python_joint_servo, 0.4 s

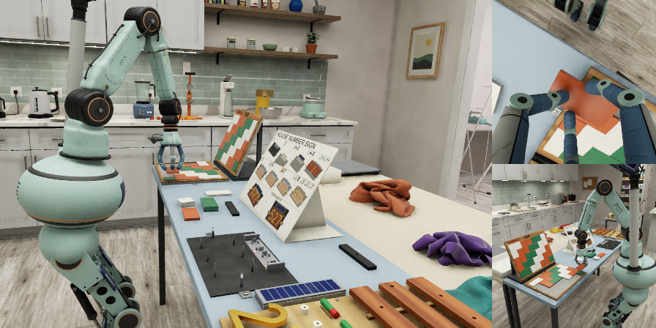R joints -29 23 132 -26 25 -30, 292 136 879, -1 -15 -99, 11 98 -16, 34, tips 0 -16 142, 28 9 146, -28 8 146. Torso joints 290. Base. Camera -56 -1372 1232, 41 89 -21, 91 -41 3
arm.servo_j([-0.508, 0.410, 2.309, -0.450, 0.444, -0.531])
arm.gripper.move(0.034)
arm.move_thumb(0.000, -0.016, 0.142)
arm.move_index(0.028, 0.009, 0.146)
arm.move_middle(-0.028, 0.008, 0.146)
torso.move(0.290)
base.move(0.000, 0.000, 0.000)

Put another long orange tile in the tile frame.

arm.servo_j([-0.691, 0.562, 2.122, -0.377, 0.491, -0.431])
arm.gripper.move(0.019)
arm.move_index(0.010, 0.006, 0.140)
arm.move_middle(-0.009, 0.006, 0.140)
